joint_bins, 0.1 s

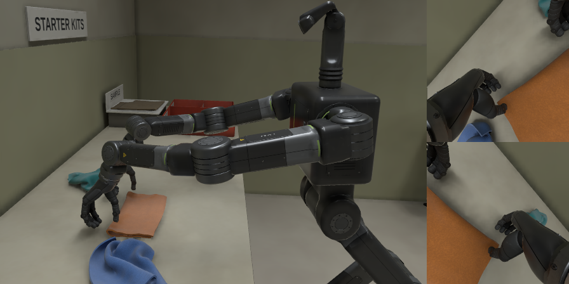R joints 71 22 -66 60 54 -73 31, 632 -165 45, -26 -2 -97, 97 6 -26, 45, tips 15 17 124, 21 77 125, 4 77 125, -13 77 121, -28 79 109. L joints 82 6 -90 43 72 -62 31, 647 48 42, -25 4 -97, -95 17 25, 40, tips 15 -19 124, 21 -74 125, 4 -74 125, -13 -75 122, -27 -77 109. Torso joints 283. Base. Camera 398 1085 602, -5 -96 -29, -100 4 4

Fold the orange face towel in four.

129 130 129 133 130 128 123 120 128 128 128 128 128 128 128 128 128 128 128 128 128 128 128 131 130 125 132 131 128 130 107 128 128 128 128 128 128 128 128 128 128 128 128 128 128 128 128 128 128 128
